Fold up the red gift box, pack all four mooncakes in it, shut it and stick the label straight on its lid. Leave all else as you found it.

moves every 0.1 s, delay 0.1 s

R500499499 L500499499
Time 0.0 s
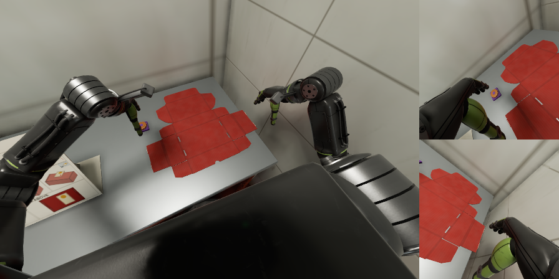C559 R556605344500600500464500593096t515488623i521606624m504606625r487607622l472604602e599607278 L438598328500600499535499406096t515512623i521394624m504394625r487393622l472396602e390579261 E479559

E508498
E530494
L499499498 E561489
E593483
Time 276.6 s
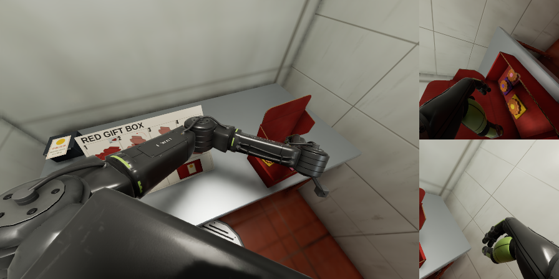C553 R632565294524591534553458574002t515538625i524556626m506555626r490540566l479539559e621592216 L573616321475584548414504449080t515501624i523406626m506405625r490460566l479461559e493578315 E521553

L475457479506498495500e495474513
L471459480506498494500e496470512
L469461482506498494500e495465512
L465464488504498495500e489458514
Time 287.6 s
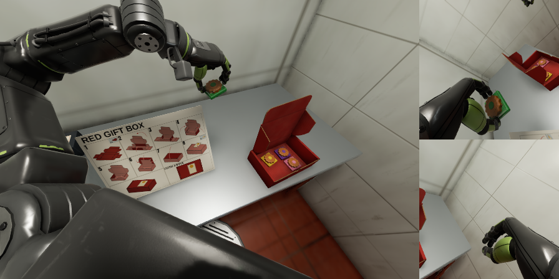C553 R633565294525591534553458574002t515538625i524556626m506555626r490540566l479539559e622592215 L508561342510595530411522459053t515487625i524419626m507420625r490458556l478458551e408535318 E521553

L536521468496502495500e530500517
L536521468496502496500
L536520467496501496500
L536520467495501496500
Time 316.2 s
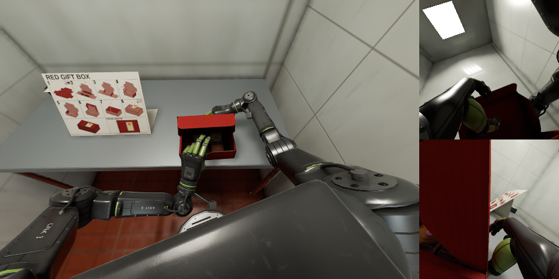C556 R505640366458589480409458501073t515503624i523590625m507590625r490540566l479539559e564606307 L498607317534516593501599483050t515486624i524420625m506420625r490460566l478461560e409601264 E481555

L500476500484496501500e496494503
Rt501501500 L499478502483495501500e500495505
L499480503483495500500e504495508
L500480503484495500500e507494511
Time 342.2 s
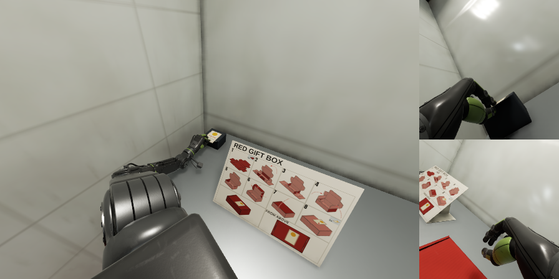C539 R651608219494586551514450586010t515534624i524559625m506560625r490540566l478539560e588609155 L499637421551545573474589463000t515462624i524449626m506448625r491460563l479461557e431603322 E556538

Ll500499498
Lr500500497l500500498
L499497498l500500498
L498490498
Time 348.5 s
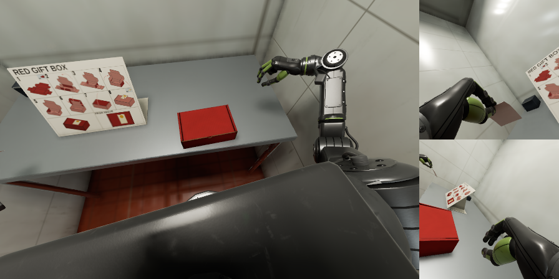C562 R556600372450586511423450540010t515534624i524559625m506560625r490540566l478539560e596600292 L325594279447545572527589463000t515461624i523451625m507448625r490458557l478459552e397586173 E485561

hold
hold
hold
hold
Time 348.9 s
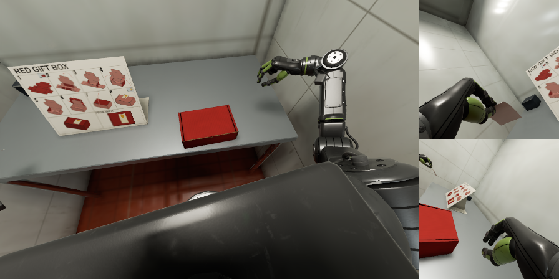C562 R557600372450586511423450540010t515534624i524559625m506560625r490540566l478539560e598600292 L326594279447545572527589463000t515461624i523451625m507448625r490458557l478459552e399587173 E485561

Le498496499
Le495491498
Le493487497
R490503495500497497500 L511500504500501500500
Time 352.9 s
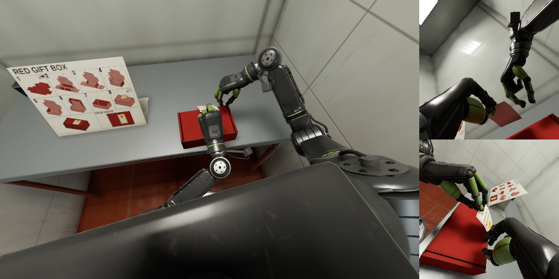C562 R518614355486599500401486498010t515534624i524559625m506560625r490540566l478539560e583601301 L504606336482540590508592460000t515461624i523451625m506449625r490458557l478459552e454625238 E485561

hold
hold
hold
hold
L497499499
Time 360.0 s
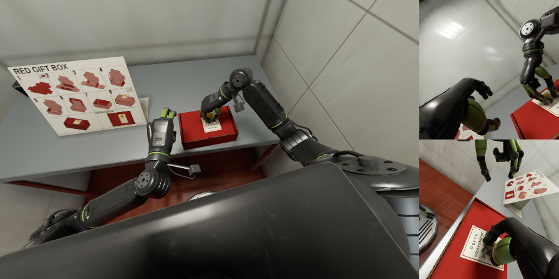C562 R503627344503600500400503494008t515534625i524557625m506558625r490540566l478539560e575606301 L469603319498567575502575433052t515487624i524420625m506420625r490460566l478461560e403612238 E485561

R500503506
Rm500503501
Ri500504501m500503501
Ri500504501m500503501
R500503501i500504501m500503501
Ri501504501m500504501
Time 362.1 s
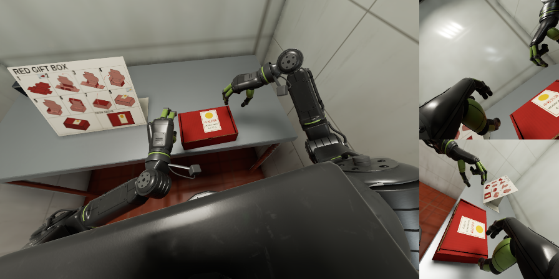C562 R532605350481598504403480516053t515513625i523580625m506581625r491540566l478539560e596601292 L469603319498567575501575433052t515487624i524420625m506420625r490460566l478461560e403612238 E485561

R526487503500506505500e510499490
R512493501500503502500
R503497499
hold
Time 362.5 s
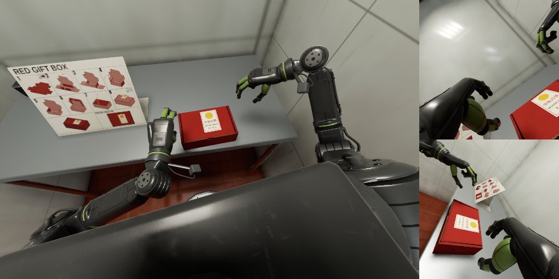C562 R539602351476597505405476522052t515513625i523580625m506581625r490540566l478539560e598601289 L469603319498567574501574433052t515487624i524420625m506420625r490460566l478461560e403612238 E485561

hold
R499499499
hold
hold
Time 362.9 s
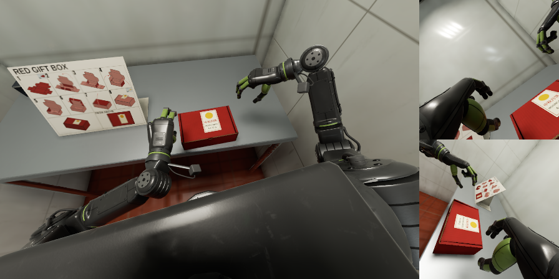C562 R539602351477597505405476521052t515513625i523580625m506581625r491540566l478539560e599601289 L469603319498567574501575433052t515487624i524420625m506420625r490460566l478461560e403612238 E485561

hold
hold
hold
hold
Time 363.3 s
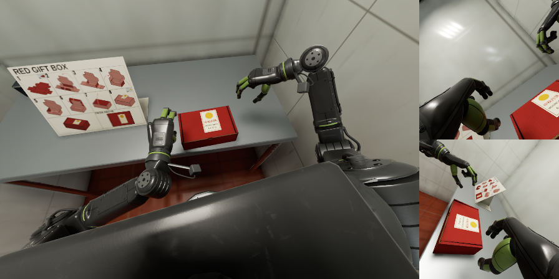C562 R539602351477597505405476521052t515513625i523580625m506581625r491540566l478539560e598601289 L469603319498567574501575433052t515487624i524420625m506420625r490460566l478461560e403612238 E485561

done
